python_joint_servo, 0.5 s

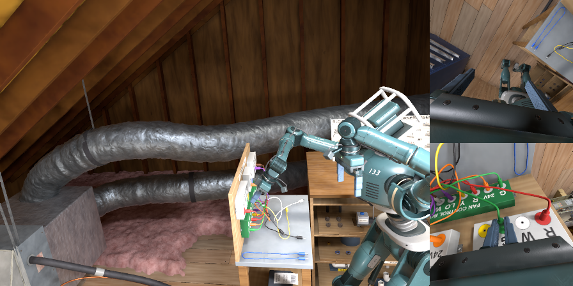R joints 112 30 -108 95 72 -78 -92, 585 -154 232, 55 -19 -81, 34 94 1, 13. L joints 160 48 -119 99 -43 110 -132, 330 250 448, 0 0 -100, 0 -100 0, 110. Torso joints 380. Base. Camera 886 1316 1038, -10 -94 -32, -98 14 -11
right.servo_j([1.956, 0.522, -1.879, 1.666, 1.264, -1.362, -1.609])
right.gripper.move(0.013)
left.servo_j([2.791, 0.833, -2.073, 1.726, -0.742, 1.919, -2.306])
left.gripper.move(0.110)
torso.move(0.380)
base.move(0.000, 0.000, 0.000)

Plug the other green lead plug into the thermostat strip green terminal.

right.servo_j([1.940, 0.513, -1.878, 1.604, 1.259, -1.340, -1.651])
right.gripper.move(0.000)
left.servo_j([2.785, 0.829, -2.074, 1.720, -0.744, 1.917, -2.310])
